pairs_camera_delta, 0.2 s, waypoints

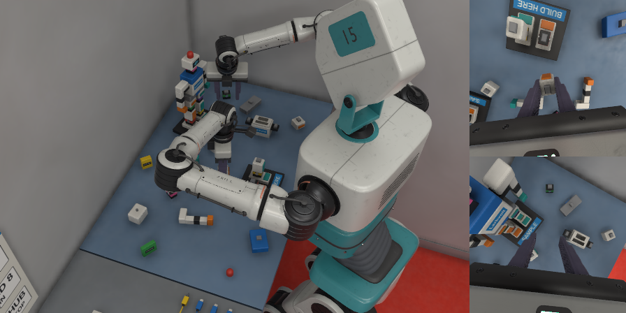R -23 -208 1789, 0 41 91, 100 1 -1, 52. L -38 49 1672, -2 66 75, 4 75 -66, 29. Base. Camera 1389, 1 -66 -75

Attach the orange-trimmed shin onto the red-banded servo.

R: position x=-4 y=-18 z=+51 rotation rx=+5.0 ry=-2.7 rz=-2.3 | L: position x=+41 y=+0 z=-1 rotation rx=-0.1 ry=+6.0 rz=+6.0 grip=-10 | base forward=+0 left=+0 turn_left=+0.0
